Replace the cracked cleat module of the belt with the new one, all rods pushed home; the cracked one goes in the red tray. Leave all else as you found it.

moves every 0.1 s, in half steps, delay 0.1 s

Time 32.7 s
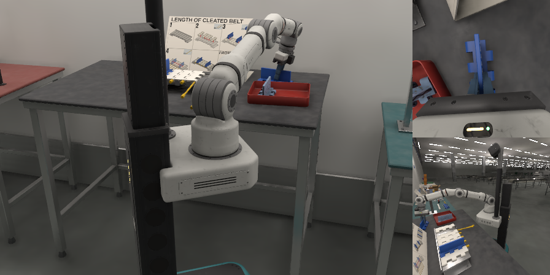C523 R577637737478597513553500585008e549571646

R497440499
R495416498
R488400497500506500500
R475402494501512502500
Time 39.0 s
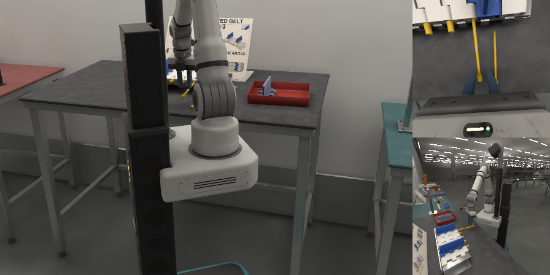C523 R476629670504599512596500471026e494508597

R491542482
R497528495
R499512498
hold
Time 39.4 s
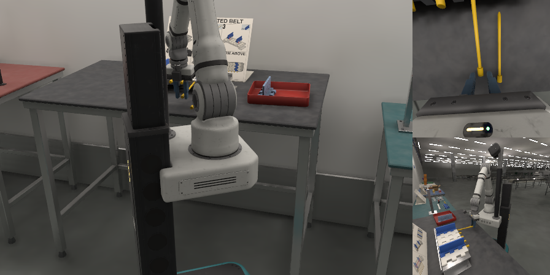C523 R474636666504599510596499471026e493510600

hold
R500498500500500500474
hold
hold
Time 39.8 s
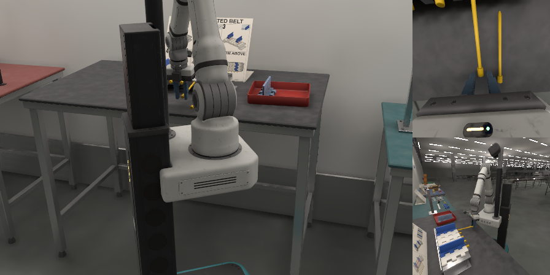C523 R474636666504599510596500471017e493510600

hold
hold
hold
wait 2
R500496500496500502500
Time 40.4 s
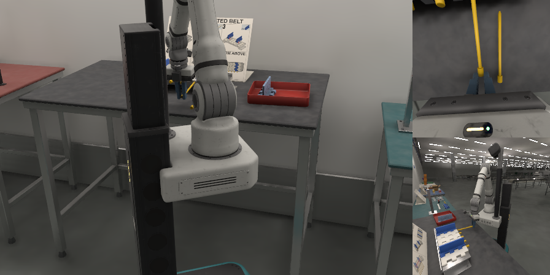C523 R474636666504599510596500471012e493510600

R500490500493500504500
R497484499487500504500
R497480499485500505500
R500484509488500503500
